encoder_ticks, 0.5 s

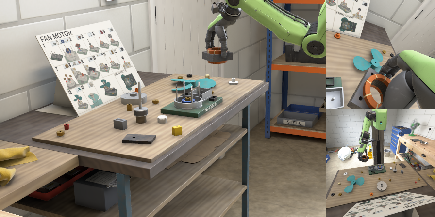R joints 20 26 107 -100 43, 531 -365 181, 0 -1 -100, 70 -72 1, 70, tips 15 5 125, 24 90 126, 7 90 125, -10 42 56. Torso joints 790. Base. Camera 113 1265 491, 34 -89 -29, -94 -35 -4
2272,2349,3264,913,2534,70,15,5,125,24,90,126,7,90,125,-10,42,56,790,0,0,2048

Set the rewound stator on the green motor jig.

2295,2231,3261,970,2329,55,17,42,119,22,70,125,6,72,122,-10,43,55,790,0,0,2048
